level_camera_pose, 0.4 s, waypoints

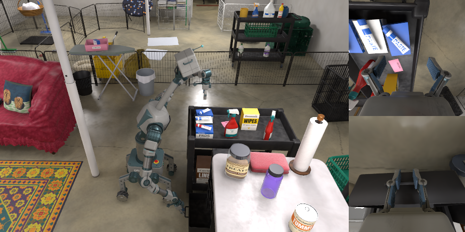R 73 1956 1278, 40 92 -3, 7 0 100, 30. L 260 1150 1875, 0 100 0, 7 0 100, 96. Base. Camera 2086, 0 59 81, 100 0 0
R518989569540592497507500600030 L565787719500600500507500600096 B500500500

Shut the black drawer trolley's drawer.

R549989567547588497507500600030
